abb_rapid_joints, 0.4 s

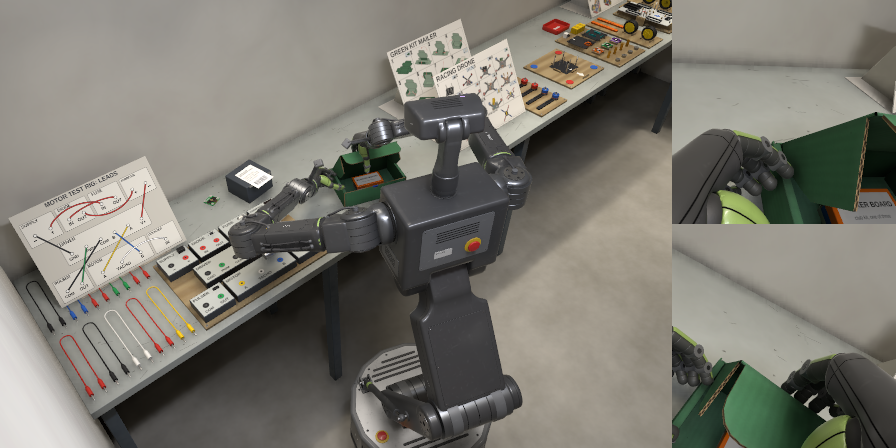R joints 92 13 -86 105 50 -95 88, 487 38 1016, 10 -1 -99, 99 0 10, 83, tips 14 -1 124, 21 97 125, 4 97 125, -12 95 121, -27 94 107. L joints 61 59 -80 108 59 -19 83, 514 119 922, 4 -82 -58, -100 -7 3, 57, tips 22 -14 124, 25 -86 126, 4 -86 125, -12 -88 122, -27 -88 109. Torso joints 409. Base. Camera -948 605 2212, 68 -22 -69, -34 -94 -3
T_ROB_R: MoveAbsJ [91.8,12.7,-85.9,104.6,49.9,-94.6,88.5], vmax, fine, tool0;
T_ROB_R: g_MoveTo 82.6;
T_ROB_R: Set_thumb [14.5,-0.9,124.4];
T_ROB_R: Set_index [21.3,96.6,125.1];
T_ROB_R: Set_middle [4.1,96.8,125.2];
T_ROB_R: Set_ring [-12.4,95.1,121.2];
T_ROB_R: Set_little [-27.1,94.4,107.2];
T_ROB_L: MoveAbsJ [61.1,59.3,-80.4,107.7,58.7,-19.1,82.8], vmax, fine, tool0;
T_ROB_L: g_MoveTo 57.2;
T_ROB_L: Set_thumb [21.9,-13.5,124.5];
T_ROB_L: Set_index [24.9,-85.7,125.6];
T_ROB_L: Set_middle [4.0,-85.7,125.2];
T_ROB_L: Set_ring [-12.1,-87.8,122.1];
T_ROB_L: Set_little [-27.1,-88.4,109.4];
Set_torso [409.4];
Set_base [0.0,0.0,0.0];

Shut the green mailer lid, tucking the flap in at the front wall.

T_ROB_R: MoveAbsJ [90.2,12.8,-84.7,104.9,53.4,-95.5,88.5], vmax, fine, tool0;
T_ROB_R: g_MoveTo 82.7;
T_ROB_R: Set_thumb [15.5,-1.9,124.4];
T_ROB_R: Set_index [20.3,94.5,125.1];
T_ROB_R: Set_middle [4.1,95.0,125.1];
T_ROB_R: Set_ring [-12.4,96.2,121.2];
T_ROB_R: Set_little [-28.1,97.4,106.2];
T_ROB_L: MoveAbsJ [61.2,58.7,-81.6,106.9,59.6,-20.0,82.0], vmax, fine, tool0;
T_ROB_L: g_MoveTo 63.2;
T_ROB_L: Set_thumb [14.9,-8.9,124.5];
T_ROB_L: Set_index [20.9,-86.6,125.6];
T_ROB_L: Set_middle [4.0,-87.0,125.1];
T_ROB_L: Set_ring [-12.1,-87.6,122.1];
T_ROB_L: Set_little [-27.4,-90.3,108.5];
Set_base [0.0,-0.1,0.0];
